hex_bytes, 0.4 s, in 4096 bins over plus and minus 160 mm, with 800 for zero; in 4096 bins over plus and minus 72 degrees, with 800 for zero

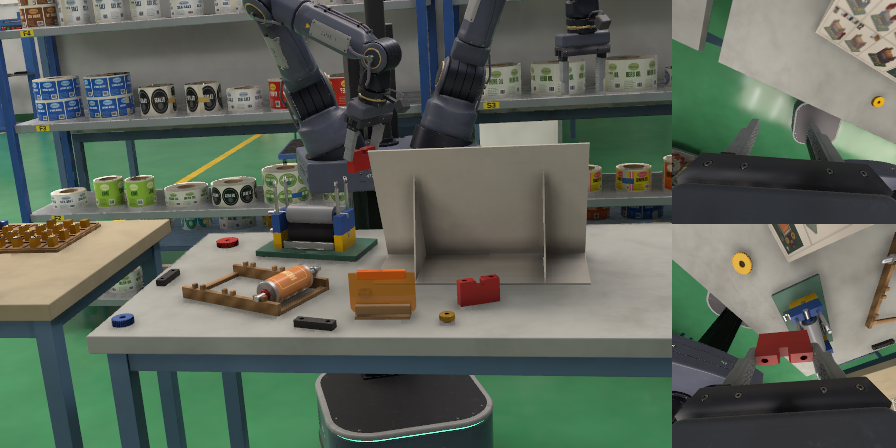R 31 339 1877, -25 94 23, -67 1 -74, 75. L 538 241 1934, 0 100 0, -99 0 -15, 70. Base. Camera 565, -2 26 97, 100 8 0

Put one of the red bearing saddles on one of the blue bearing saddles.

7E5A1A83476F7F66606818008008008008008005C9800800800
